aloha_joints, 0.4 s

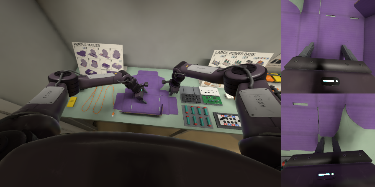R joints 82 21 -123 58 -55 11 35, 571 -206 12, 0 -1 -100, 99 14 0, 24. L joints 66 26 -100 74 -41 8 45, 502 1 18, 1 -54 -84, -100 -1 0, 89. Torso joints 822. Base. Head 6 58. Camera 122 7 698, 52 5 -85, 10 -100 0
[1.158, 0.459, -1.750, 1.294, -0.708, 0.139, 0.793, 0.81, 1.433, 0.358, -2.155, 1.009, -0.960, 0.198, 0.614, 0.21, 0.822, 0.000, 0.000, 0.000, 0.099, 1.021]

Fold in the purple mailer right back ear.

[1.143, 0.445, -1.764, 1.276, -0.700, 0.130, 0.782, 0.82, 1.447, 0.443, -2.133, 1.165, -0.880, 0.058, 0.651, 0.22, 0.821, 0.000, 0.000, 0.000, 0.097, 1.020]
